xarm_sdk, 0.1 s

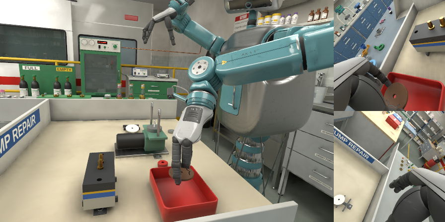R 465 -33 368, 0 0 -100, 100 0 0, 96, tips 15 -12 123, 21 106 124, 4 106 125. L 443 467 65, 0 0 -100, -43 -90 0, 32, tips 15 -15 124, 15 -79 126, 6 -45 63. Base. Camera 535 834 284, -13 -96 -24, -99 12 6
right.set_servo_cartesian([464.6, -32.8, 368.5, -180.0, 0.0, 90.0])
right.set_gripper_position(850)
right.move_thumb(15.0, -12.0, 123.1)
right.move_index(21.2, 105.6, 124.3)
right.move_middle(4.0, 106.3, 125.3)
left.set_servo_cartesian([442.9, 467.4, 64.7, 180.0, 0.0, -25.3])
left.set_gripper_position(282)
left.move_thumb(15.3, -14.8, 124.2)
left.move_index(15.3, -78.8, 125.5)
left.move_middle(6.2, -44.6, 62.6)
base.move(0.0, 0.0, 0.0)

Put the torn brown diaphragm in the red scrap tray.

right.set_servo_cartesian([464.3, -32.8, 368.6, -179.9, 0.0, 90.0])
left.set_servo_cartesian([443.6, 467.0, 61.9, 180.0, 0.0, -25.4])
left.set_gripper_position(148)
left.move_thumb(16.0, -22.7, 123.5)
left.move_index(16.0, -70.2, 124.7)
left.move_middle(6.2, -44.2, 62.8)
base.move(-0.1, -0.1, 0.0)
